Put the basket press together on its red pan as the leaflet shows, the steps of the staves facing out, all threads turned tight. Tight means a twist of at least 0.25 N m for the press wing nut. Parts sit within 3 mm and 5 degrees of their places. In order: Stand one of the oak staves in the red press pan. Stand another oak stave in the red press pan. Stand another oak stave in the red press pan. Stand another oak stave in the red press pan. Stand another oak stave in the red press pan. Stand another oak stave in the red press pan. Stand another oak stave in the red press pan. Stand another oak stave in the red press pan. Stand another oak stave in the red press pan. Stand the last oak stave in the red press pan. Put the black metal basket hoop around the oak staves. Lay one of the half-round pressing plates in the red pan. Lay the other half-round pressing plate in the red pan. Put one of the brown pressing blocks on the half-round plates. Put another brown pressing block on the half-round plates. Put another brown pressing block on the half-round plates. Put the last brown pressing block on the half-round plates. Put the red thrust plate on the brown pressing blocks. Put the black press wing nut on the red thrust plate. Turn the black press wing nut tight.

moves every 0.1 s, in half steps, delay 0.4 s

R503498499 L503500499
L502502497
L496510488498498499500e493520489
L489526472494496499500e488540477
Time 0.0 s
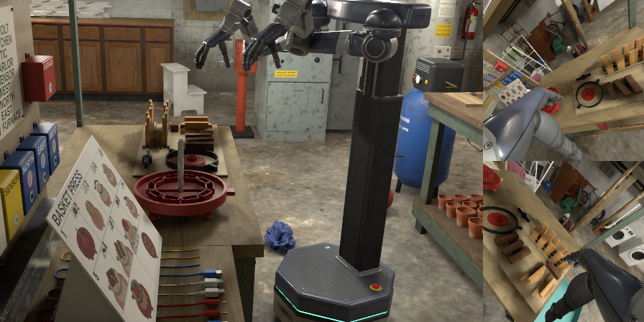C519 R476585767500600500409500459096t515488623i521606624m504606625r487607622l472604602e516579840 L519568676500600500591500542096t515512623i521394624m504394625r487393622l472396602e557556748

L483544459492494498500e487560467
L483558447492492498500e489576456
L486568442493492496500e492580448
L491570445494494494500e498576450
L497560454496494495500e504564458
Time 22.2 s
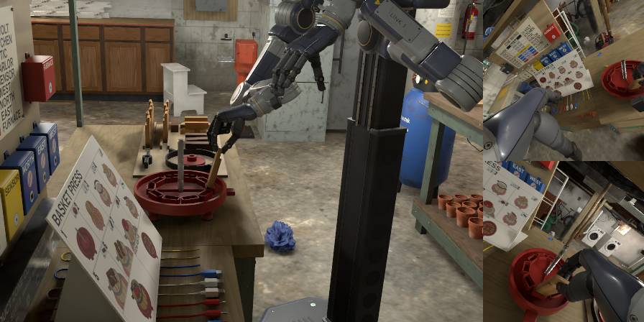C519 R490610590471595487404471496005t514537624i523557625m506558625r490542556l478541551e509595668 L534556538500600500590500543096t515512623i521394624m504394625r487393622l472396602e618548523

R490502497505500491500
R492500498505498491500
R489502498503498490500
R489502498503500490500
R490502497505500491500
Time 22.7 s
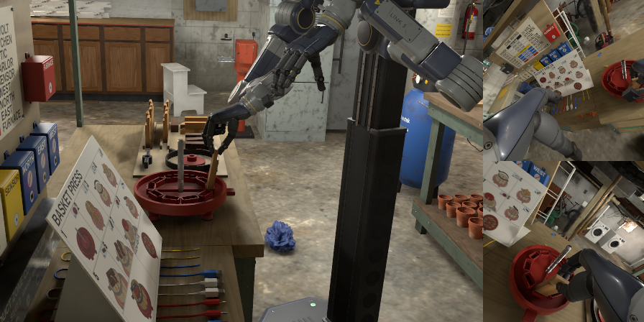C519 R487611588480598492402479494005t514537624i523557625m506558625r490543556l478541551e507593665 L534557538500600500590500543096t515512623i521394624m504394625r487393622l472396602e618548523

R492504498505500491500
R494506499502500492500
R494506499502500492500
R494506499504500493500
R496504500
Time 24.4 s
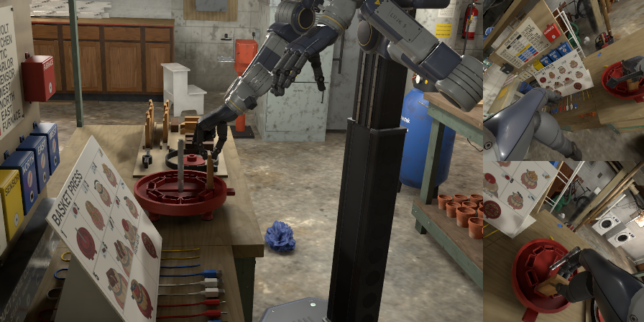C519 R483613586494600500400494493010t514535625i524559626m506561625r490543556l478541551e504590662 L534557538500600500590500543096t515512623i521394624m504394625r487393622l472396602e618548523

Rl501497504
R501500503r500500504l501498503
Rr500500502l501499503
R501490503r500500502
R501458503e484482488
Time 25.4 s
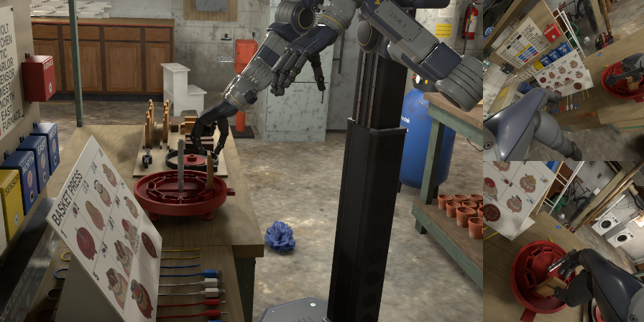C519 R482606586494600500400494493024t515528624i524566626m506566625r490540566l479539559e501587660 L534556538500600500590500543096t515512623i521394624m504394625r487393622l472396602e618548523

R451508604e518528586
R454510603501500498500e526524584
R455510601e539524575
R453510600e547524566
R453512600500500500500e552522557
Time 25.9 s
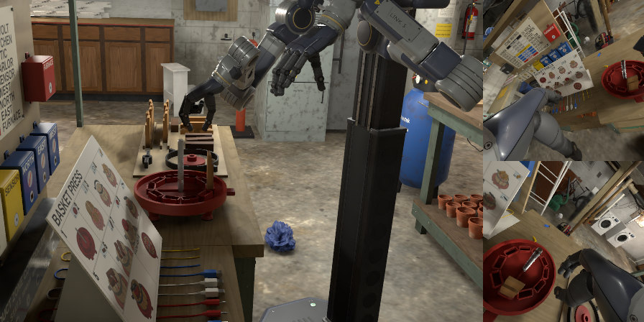C519 R471600610495600499400495492024t515528624i524566626m506566625r490540566l479539560e502592678 L534556539500600500590500543096t515512623i521394624m504394625r487393622l472396602e618548523

R454512603501498498500e553518548
R452510602e549514539
R452510602e542510530
R452510602500500500500e534508525
R453510600e526504523
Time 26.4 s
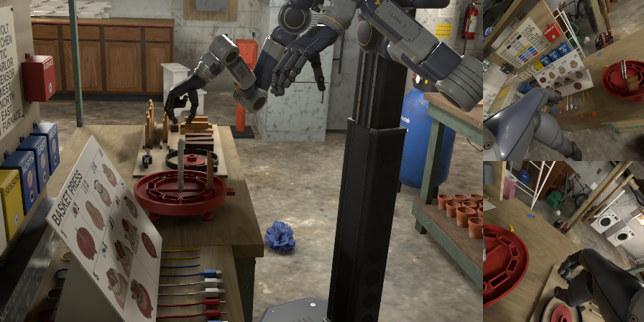C519 R457603637497600500400497491024t515528624i524566626m506566625r490540566l479539560e515598696 L534556538500600500590500543096t515512623i521394624m504394625r487393622l472396602e618548523

R453510600500500500500
R454510603501500498500
R454510603
R453510600500500500500
R453512600e490484536
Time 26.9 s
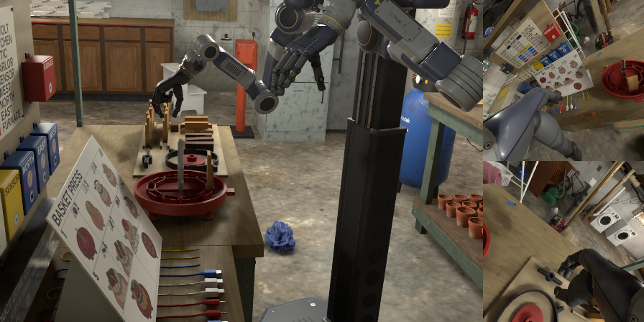C519 R443606664498600500400498490024t515528624i524566626m506567625r490540566l479539560e523600703 L534556538500600500590500543096t515512623i521394624m504394625r487393622l472396602e618548523

R453510600500500500500
R455512601
R458518592498500499500
R468530567
R482532541502500501500
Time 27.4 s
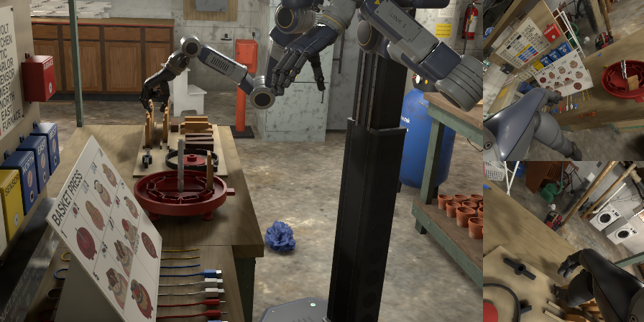C519 R430609691499600500401499490024t515528624i524566626m506567625r490540566l479539560e521596712 L534556539500600500590500543096t515512623i521394624m504394625r487393622l472396602e618548523

R495520516502500501500
hold
hold
hold
R502512501t500505500i500494500m500495500
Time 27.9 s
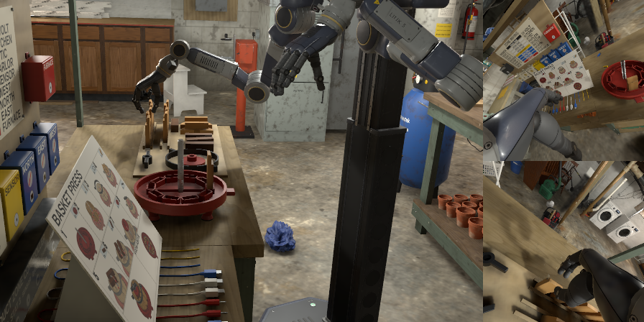C519 R422616707500600500401500489024t515528624i524566626m506567625r490540566l479539560e519594716 L533556539500600500590500543096t515512623i521394624m504394625r487393622l472396602e618548523

R504526500
R504530500t500505500i500494500m500495500
R502526501t500505500i500494500m500495500
R502514501t500505500i500494500m500495500
R503504499t500505500i500494500m500495500
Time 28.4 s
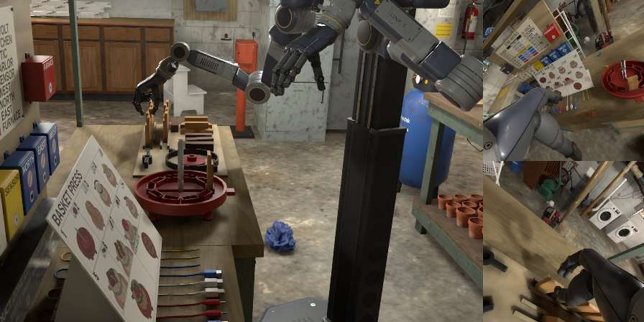C519 R422619706500600500401500490017t515531625i524562626m506563625r490540566l479539560e520595715 L534556539500600500590500543096t515512623i521394624m504394625r487393622l472396602e618548523

Rt500500499i500498500m500495500
Rt500504499i499497499m500499499
Rt501511497i499494498m500497498r500500499l500500498
Rt502518495i498492497m500495497r500500497l501500497
Rt502518494i498491497m499493497
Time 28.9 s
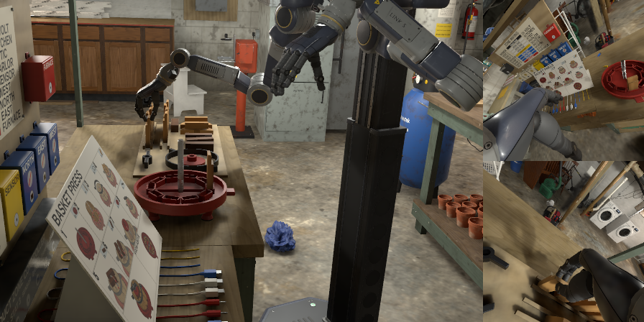C519 R422622706500600500401500490007t515534625i524556626m506557626r490540566l479539560e521596714 L534556539500600500590500543096t515512623i521394624m504394625r487393622l472396602e618548523

R502494501i498490496m499492497r500500497l501501497
R501472498t502517494r500500497e490490513
R503448488500502500500l500500498e483486516
R511444455499508497500r500500497l500500498
R516454419499514495500
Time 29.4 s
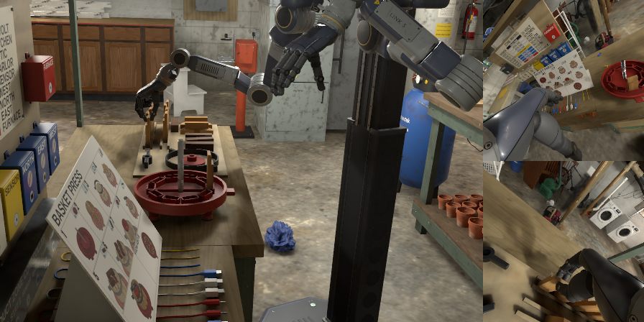C519 R422622706500600500401500490005t515536625i524556626m506557625r490540563l479540557e521596714 L534556539500600500590500543096t515512623i521394624m504394625r487393622l472396602e618548523

R519470399498516492500m500492496r500501497l500501498
R519482395497518493500
R519486395497518493500r500501498l500501498
R521486396495516492500e462490474
R520486398495516492500e457486474
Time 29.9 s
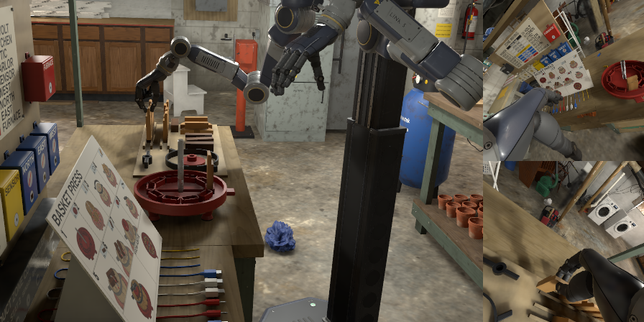C519 R425611691504600498400504498005t515536625i524555626m506557626r490541559l479540553e516594712 L534556539500600500590500543096t515512623i521394624m504394625r487393622l472396602e618548523

R520486398495518492500r499501499l500501499e454486465
R519486395495518492500e450484458
R519486395494518494500e452480452
R519486395494518494500e455478447
R521486396494516494500e456476441
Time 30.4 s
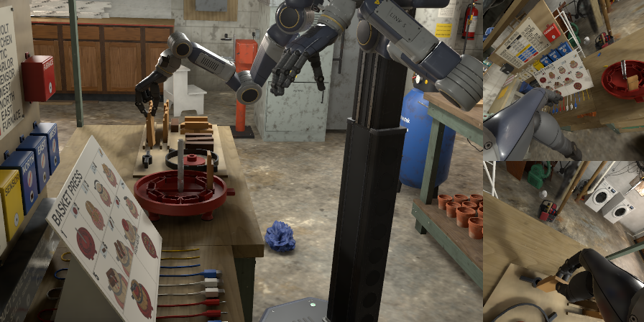C519 R431607662509599494402510515005t515536625i524555626m507557625r490542557l478542551e506592703 L534556539500600500590500543096t515512623i521394624m504394625r487393622l472396602e618548523

R520486398494516494500e458476435
R520486398494518494500e464472429
R520486398494518494500e468470425
R520488398493516496500e475468422
R521492396493516496500e482468421
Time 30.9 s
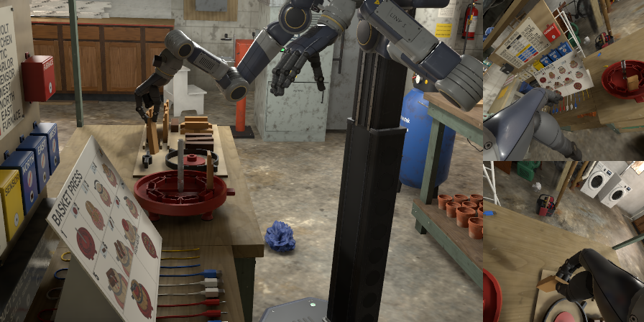C519 R437604632514598487406517530005t515536625i524555626m507557625r490542556l478542551e494586688 L534556538500600500590500543096t515512623i521394624m504394625r487393622l472396602e618548523

R520498402493516496500e490468424
R514520434495512497500
R507538469
R504530493497502501500
hold
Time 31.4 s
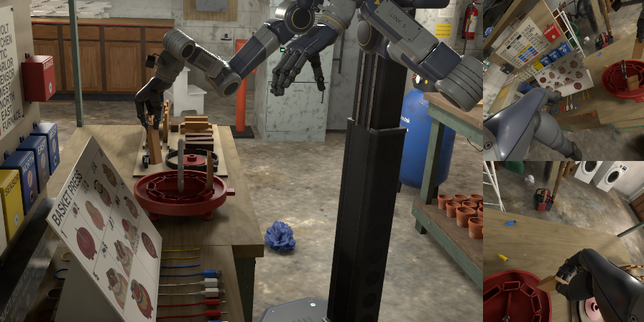C519 R442602603516597480413523544005t515536625i524555626m507557625r490542556l478542551e489578667 L534556538500600500590500543096t515512623i521394624m504394625r487393622l472396602e618548523

Rt504517494r500501499
R501498503500500500500
hold
R501500503
R500504504501502498500
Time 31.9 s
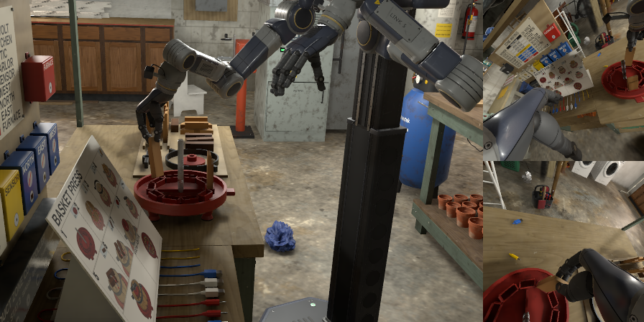C519 R443607599516596478414524546005t515536625i524555626m507557625r490542556l478542551e491579664 L534556539500600500590500543096t515512623i521394624m504394625r487393622l472396602e618548523

R497508505499506497500
R497508505499506497500
R500506504
R500504504
R499502509
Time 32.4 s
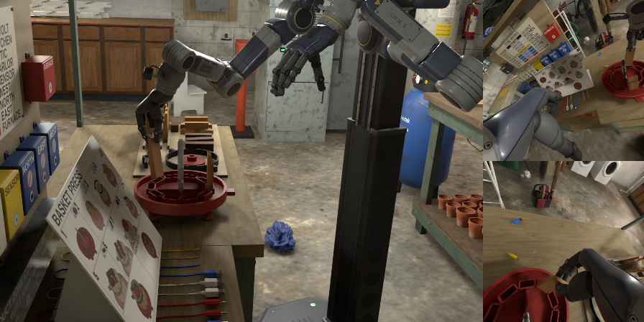C519 R443608599516596478416525548005t515536625i524555626m507556625r490543556l478542551e491579664 L534556538500600500590500543096t515512623i521394624m504394625r487393622l472396602e618548523

R500502512
R503502507503500502500
R507502497507500504500
R508500491508502507500
R508498491509502508500
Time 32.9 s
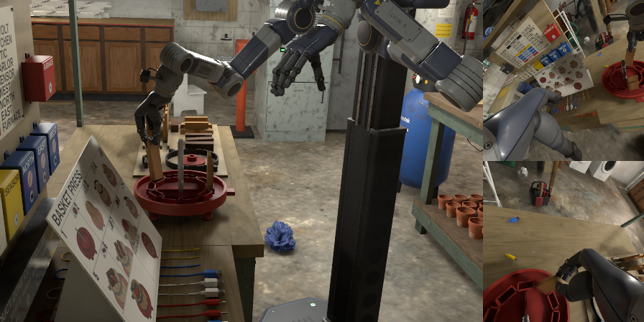C519 R442610600517596478416526549005t515536625i524556626m507556625r490543556l478542551e491579665 L534556538500600500590500543096t515512623i521394624m504394625r487393622l472396602e618548523

R510500492510500506500
R509502494510500506500
R509502494509500508500
R509502494508500507500
R509502494508500507500
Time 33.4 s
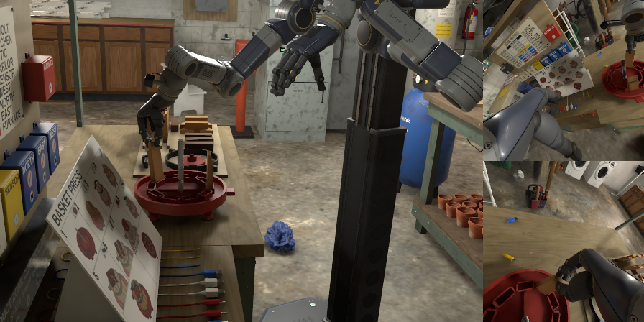C519 R444610598511598486416517551005t516536625i524556626m507556625r490543556l478542551e491578661 L534557538500600500590500543096t515512623i521394624m504394625r487393622l472396602e618548523

R507502492508502507500
R507504492509502505500
R508504495509500505500
R508504495506500506500
R506506494506500506500
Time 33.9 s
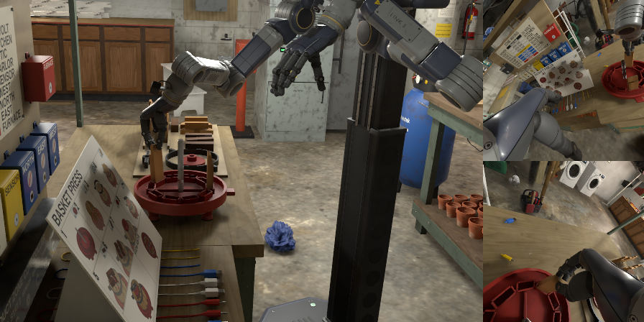C519 R446611596505600494415507553005t516536625i524556626m507556625r490543556l478542551e492577657 L534556538500600500590500543096t515512623i521394624m504394625r487393622l472396602e618548523

R504504498507500504500
hold
hold
hold
hold
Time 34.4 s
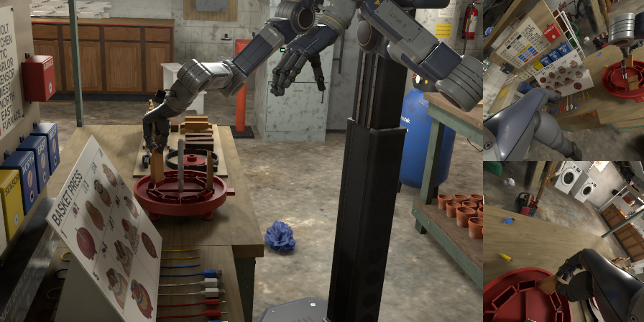C519 R447613594500600501415499553005t516536625i524556626m507556625r490543556l478542551e493576653 L534556538500600500590500543096t515512623i521394624m504394625r487393622l472396602e618548523

R502502504
R501504505
R501504505
Rt502517494
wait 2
R501498503
hold
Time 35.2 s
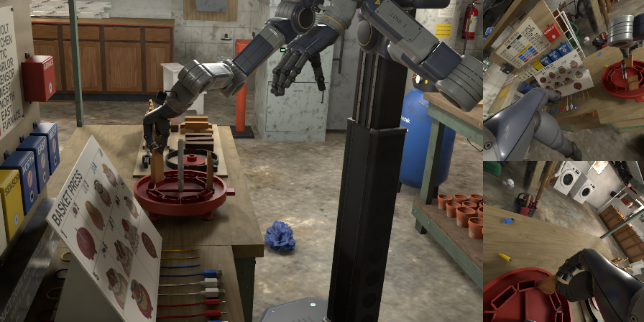C519 R447613594500600501415499553005t515536625i524556626m507556625r490543556l478542551e493576653 L534556538500600500590500543096t515512623i521394624m504394625r487393622l472396602e618548523

R501500503
hold
Rt501511497i498494498m499495498
Rt500503499i500499499m500499499
Rt500499500i500501500m500501500
Rt500498500i500502500m500502500
Rt500497500i500503500m500503500
Rt500495500i500507500m500505500r500500501l500500501
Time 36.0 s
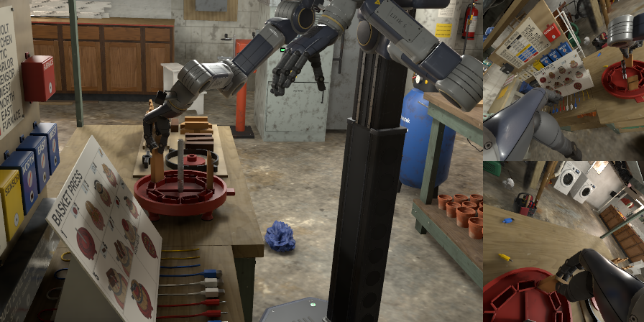C519 R447613594500600501415499553007t515535625i524556626m507557625r490543556l478542551e493576653 L534556538500600500590500543096t515512623i521394624m504394625r487393622l472396602e618548523

Rt500492500i500509500m500508500r500498504l501498503
Rt500495500r500497505l501498506
Rr500498506l500499503
Rl501498503
Rl501498503
Rr500500502
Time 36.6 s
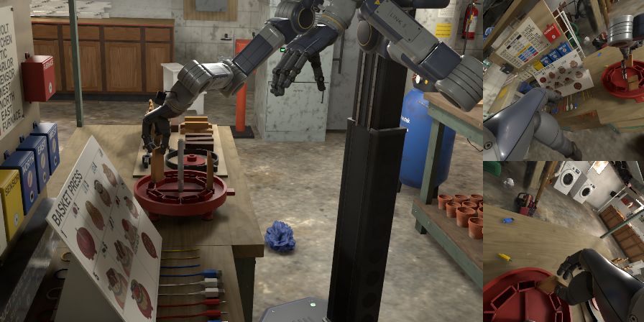C519 R447613594500600501415499553023t515527625i524566626m507565625r490541559l479541554e493576653 L534556538500600500590500543096t515512623i521394624m504394625r487393622l472396602e618548523

Rr500500502l500500502
Ri499499500r500500502
R502490504r500500502l500501501
R502462504
R501440514500498500500
R497434543498494499500
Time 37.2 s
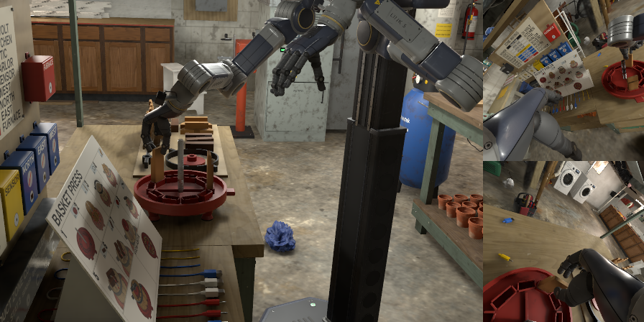C519 R447613594500600501415499553025t515527625i524567626m507567625r490540564l479539559e493576653 L534556538500600500590500543096t515512623i521394624m504394625r487393622l472396602e618548523

R495446574498490499500
R495474597500486500500
R494498606500486500500e503538595
R493508608500486500500e514538597
R493510608500484500500e525538594
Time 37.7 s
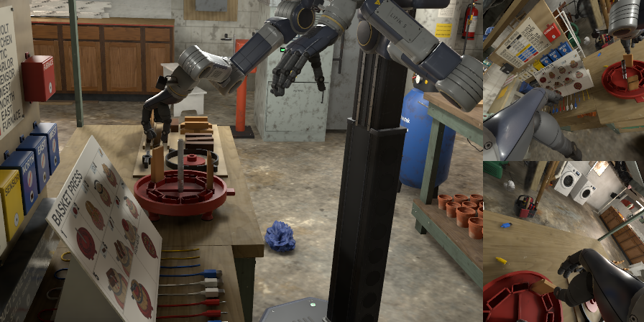C519 R446601600500600500414500550024t515527625i523566626m507567625r490540566l479539559e490576660 L534557538500600500590500543096t515512623i521394624m504394625r487393622l472396602e618548523

R495512609500484500500e535538589
R493512608500484500500e542534584
R493510608501484498500
R493510608501486498500
R493512608500486500500
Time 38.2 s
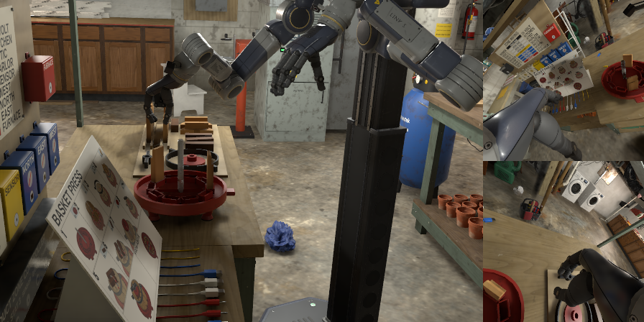C519 R444601628499600500407500538024t515527625i523566626m507567625r490540566l479539559e495587686 L534556539500600500590500543096t515512623i521394624m504394625r487393622l472396602e618548523

R493512608500484500500
R493510608500484500500e566518545
R493510608500486500500e562514537
R493510608500486500500e556512527
R495510609500486500500e550510521
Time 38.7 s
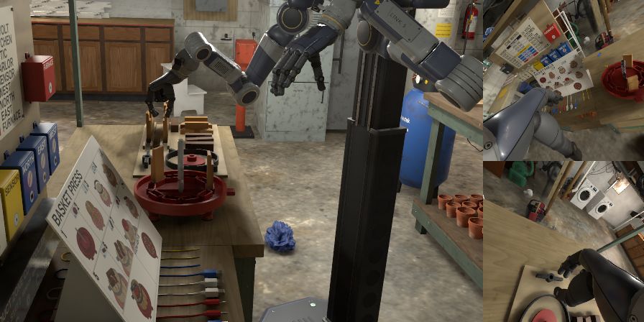C519 R441604657500600500403500524024t515527625i523566626m507567625r490540566l479539559e511595704 L534556539500600500590500543096t515512623i521394624m504394625r487393622l472396602e618548523

R495510609502484501500e541504520
R493510608502484501500e530500523
R493510608500486500500e521494527
R493512608500486500500e515490530
R493514608500484500500e511486532
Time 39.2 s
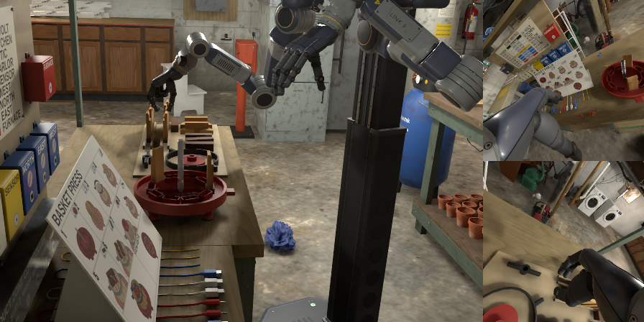C519 R439607687500600499400500509024t515527625i523566626m507567625r490540566l479539559e526598712 L534556539500600500590500543096t515512623i521394624m504394625r487393622l472396602e618548523

R495518597500486500500e508486529
R498528569500490500500e510494515
R499534539
R500520516
hold
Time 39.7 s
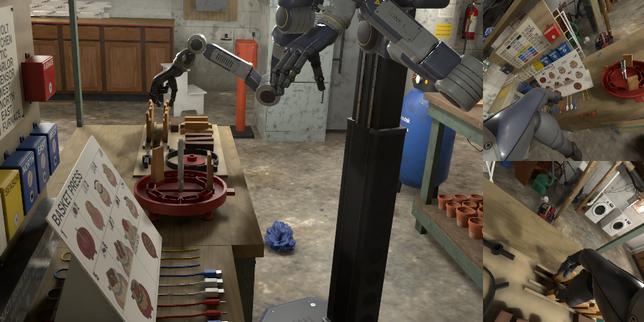C519 R436611716501600500400501495024t515527625i523566626m506567625r490540566l479539559e530595720 L534556539500600500590500543096t515512623i521394624m504394625r487393622l472396602e618548523

hold
hold
R503500502500498500500
Rt500503500i500497500m500498500
R503510499t500507500i500493500m500494500
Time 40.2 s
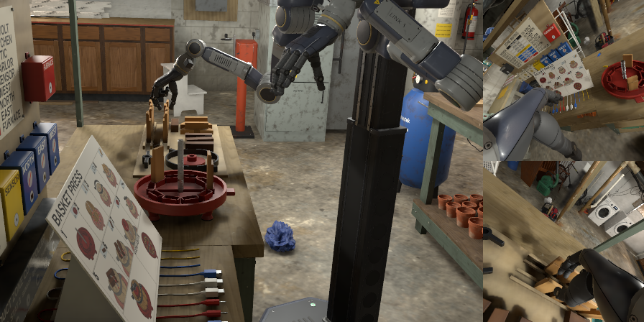C519 R435616723501600500400501492024t515527625i523566626m506567625r490540566l479539559e531595720 L533556539500600500590500543096t515512623i521394624m504394625r487393622l472396602e618548523

R502522497502498501500
R502528497t500506500i500493500m500494500
R503528499t500506499i500493499m500494499
R502520501t500506499i500493499m500494499
Rt500501499i500498499m500495500
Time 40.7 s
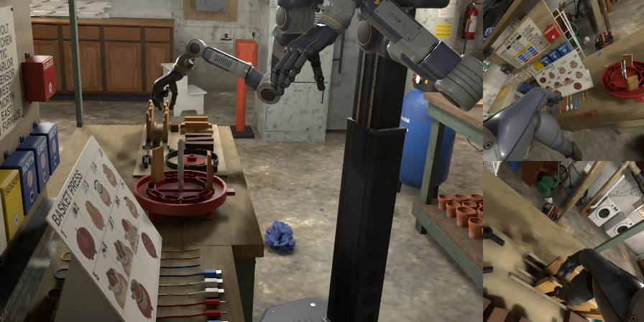C519 R435618723501600500400501490016t515531625i523562626m507563626r490540566l479539559e532596719 L534556539500600500590500543096t515512623i521394624m504394625r487393622l472396602e618548523

Rt501505499i500497499m500499500
Rt501512496i499495498m499497498r500501498l500500498
Rt502518494i498492497m499495496r500500497
Rt502518494m499494497l501500497
Ri498491497m500493497r500500497
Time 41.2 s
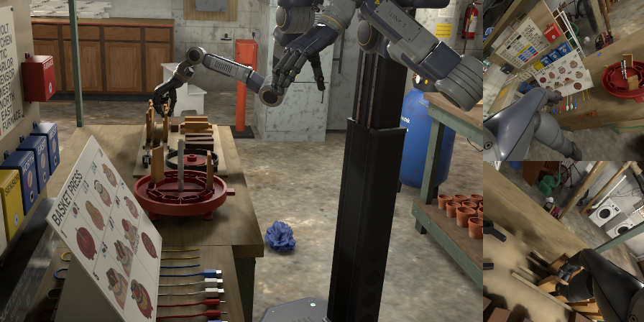C519 R435623723500600500401501490007t515534625i524556626m507556626r490540566l479539559e532597717 L534556539500600500590500543096t515512623i521394624m504394625r487393622l472396602e618548523

Rr500500497l501501498
R503480499l500500498
R502454497t502516494r500500497l500500498
R502438471
R503440434502498497500r500501497l500501498e476488513
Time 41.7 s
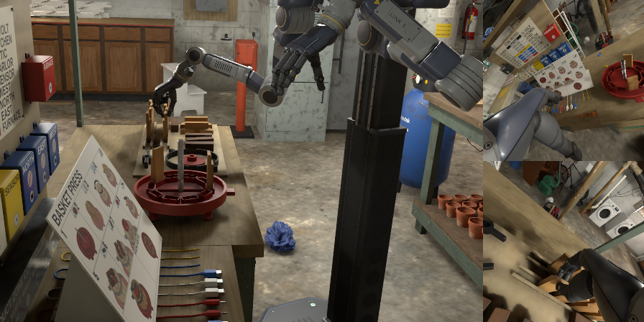C519 R435623723501600500401501490005t515536624i524556626m506557625r490540562l479539556e533597717 L534556539500600500590500543096t515512623i521394624m504394625r487393622l472396602e618548523

R501448409503498495500e470488507
R502460401503500495500e465490500
R501466398501500494500r500501498l500501498
R503466399500500496500
R503466399502500497500
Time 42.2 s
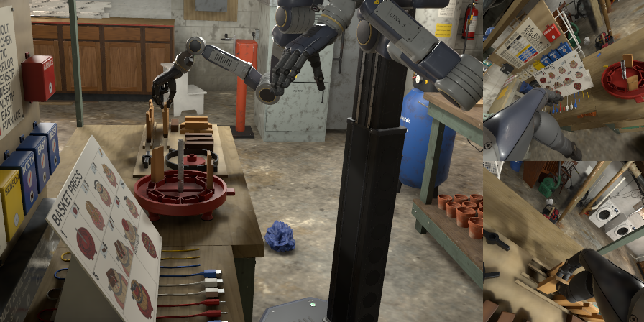C519 R436610713502600502401502489005t515536624i524556626m507557625r490541558l479540553e527594720 L534556539500600500590500543096t515512623i521394624m504394625r487393622l472396602e618548523

R503468399503500495500r499502499
R501468398503500495500e428472487
R500468400501500494500e425468480
R502468401501500494500e424466468
R503466399502500497500e425464457
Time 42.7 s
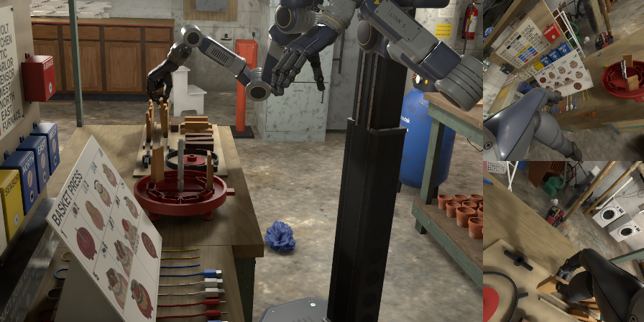C519 R436601685506600504401506489005t515536624i524556626m507557625r490542556l478542551e514591717 L534556539500600500590500543096t515512623i521394624m504394625r487393622l472396602e618548523

R503466399502500497500e428462449
R503466399500500496500e431458440
R503468399501500494500
R502468401503500495500
R502466401502500497500
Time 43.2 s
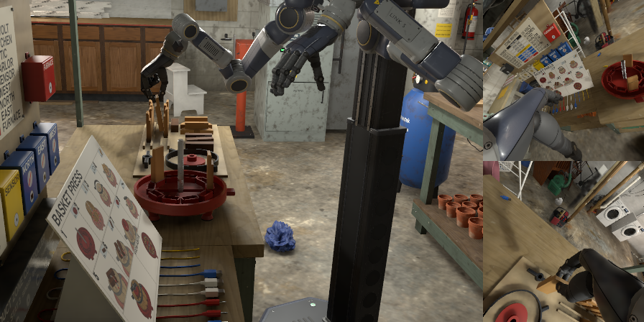C519 R437592657511599507401511490005t515536624i524556626m507557625r490543556l478542551e494581707 L533556539500600500590500543096t515512623i521394624m504394625r487393622l472396602e618548523

R503466399502500497500t503515495i498490496m499492496
R502466401502500497500
R502466401502500497500e475444414
R502468401502500497500e483440412
R502468401502500497500e492440409
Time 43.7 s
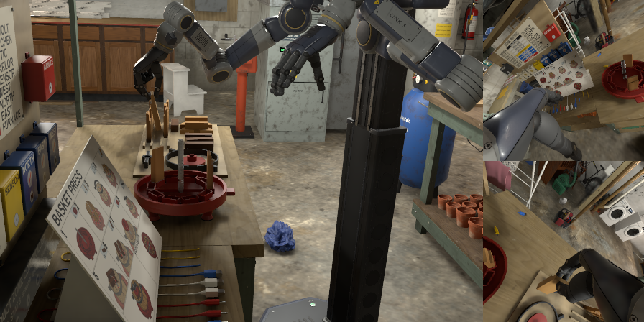C519 R437583629515598509402516491005t515536624i524556626m507557625r490543556l478542551e480569686 L534556538500600500590500543096t515512623i521394624m504394625r487393622l472396602e618548523

R502468401500500496500e500438407
R502470401500500496500
R501496405502500497500
R501530414501500498500
R500564442501500498500
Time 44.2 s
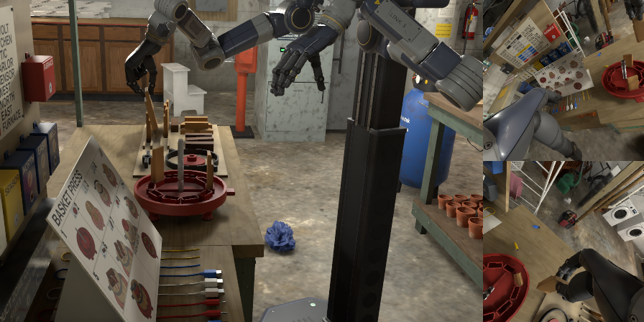C519 R438575601520597512403521491005t515536624i524555626m506557625r490543556l478542551e476553661 L534557538500600500590500543096t515512623i521394624m504394625r487393622l472396602e618548523

R500590472
R499606495
R498608503
R501594505
R502574504
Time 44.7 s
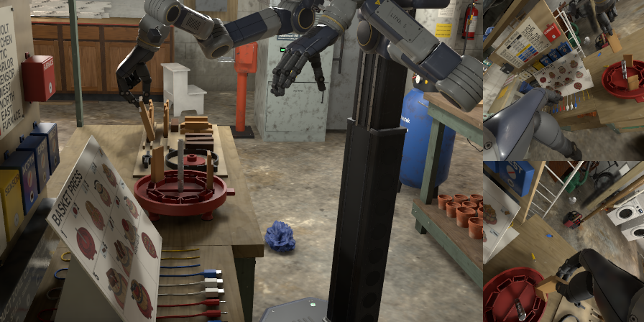C519 R439582578524596514404525492005t515536624i524555626m506557625r490543556l478542551e484547643 L534557538500600500590500543096t515512623i521394624m504394625r487393622l472396602e618548523

R503544502
R503516502
hold
R500498504
hold
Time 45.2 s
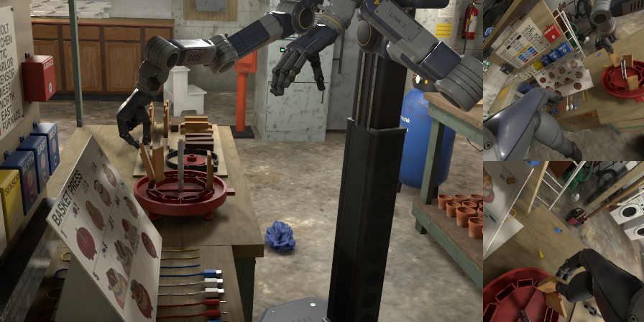C519 R439607578524596514403525492005t515536624i524555626m506557625r490543556l478542551e487558644 L534556538500600500590500543096t515512623i521394624m504394625r487393622l472396602e618548523

R500500507500504500500
R501502510501510503500
R500504512501512503500
R499504509502508501500
R500504504
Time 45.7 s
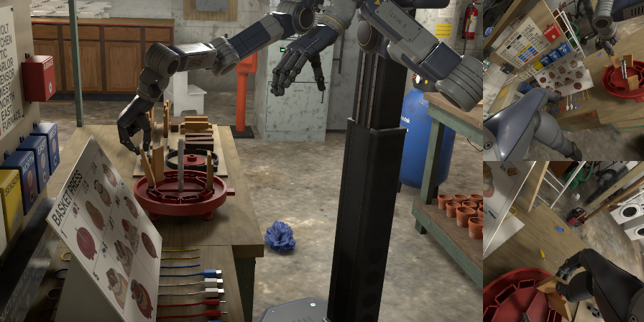C519 R439608578523596514403525492005t515536624i524555626m506557625r490543556l478542551e487558645 L534556538500600500590500543096t515512623i521394624m504394625r487393622l472396602e618548523

R500504500
R497502498
R498500499498500503500
R507500504496500507500e492510516
R513500510495500509500
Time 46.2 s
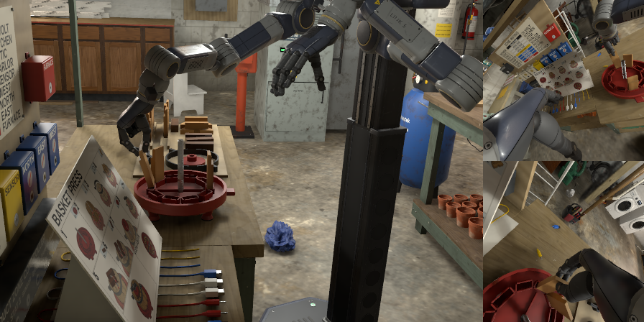C519 R438609579523596513403523499005t515536624i524555626m506557625r490543556l478542551e488558644 L534556538500600500590500543096t515512623i521394624m504394625r487393622l472396602e618548523

R513500510494500510500
R513500510494498510500
R513502510495498509500
R513502510495500509500t504516494
R511502509495500509500
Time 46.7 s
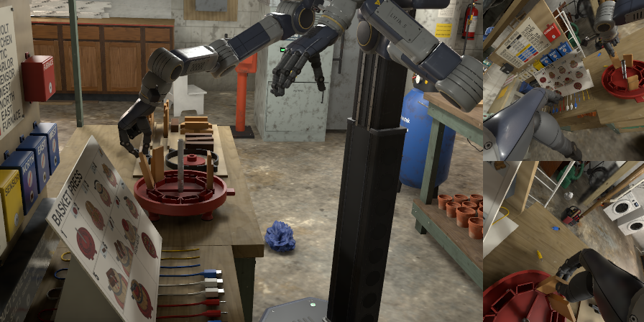C519 R439610579518598510402518498005t515536624i524555626m506557625r490543556l478542551e486562648 L534556538500600500590500543096t515512623i521394624m504394625r487393622l472396602e618548523

R513504510497500510500
R513502510495500511500
R512502507495500509500
R510504506496500507500
R509506508496500507500
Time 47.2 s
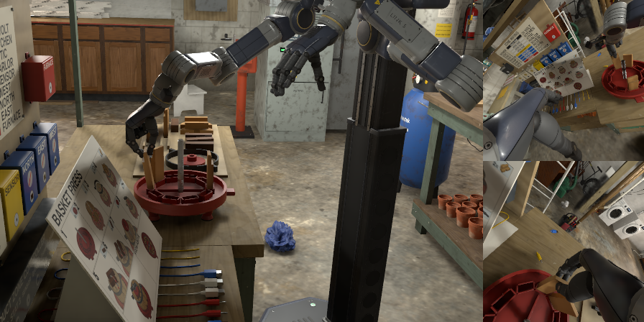C519 R441611580509599505400509497005t515536624i524555626m506557625r490543556l478542551e486568655 L534556538500600500590500543096t515512623i521394624m504394625r487393622l472396602e618548523

R509508508496498507500
R509506508496500507500
R508504507497500505500
hold
hold
